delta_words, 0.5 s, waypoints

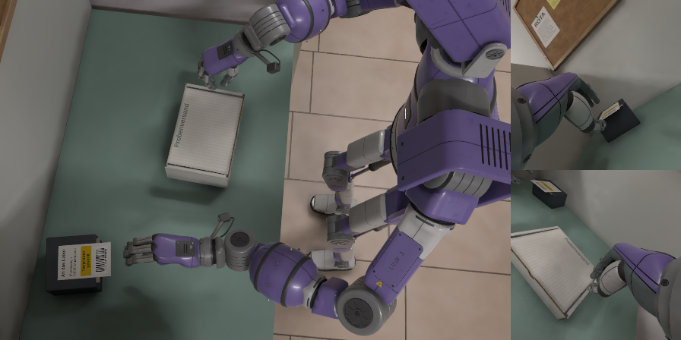R -18 1217 663, -4 100 -1, -98 -4 -18, 10, tips 15 35 124, 21 59 126, 4 59 125, -13 60 122. L -181 1243 257, -78 62 -8, 62 78 0, 38, tips 15 -21 124, 21 -73 126, 4 -73 125, -12 -73 122. Base. Camera 1354, 5 94 34, 100 -6 0

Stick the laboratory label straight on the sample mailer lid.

R left 1 down 1 tipaway 0 open 1t500500500i500500500m500500500r500500500 L left 31 down 27 near 2 tipnear 1 tipleft 8 open 1t500500500i500501500m500500499r500500500 B500500500
